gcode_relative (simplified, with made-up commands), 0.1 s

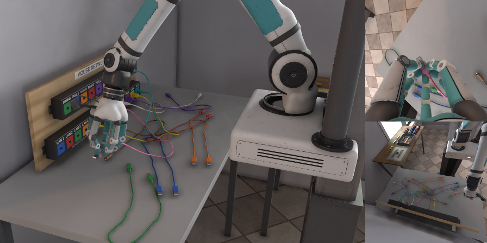R 536 167 144, 8 34 -94, -20 -92 -35, 16, tips 0 -20 145, 12 -5 146, 9 10 144, -9 11 144, -13 -5 146. Base. Camera -2 1071 707, 29 -86 -41, -94 -33 3

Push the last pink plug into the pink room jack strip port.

G91 G1 X4.7 Y-22.1 Z10.8 A0.6 B-0.2 C-4.3 S20.5
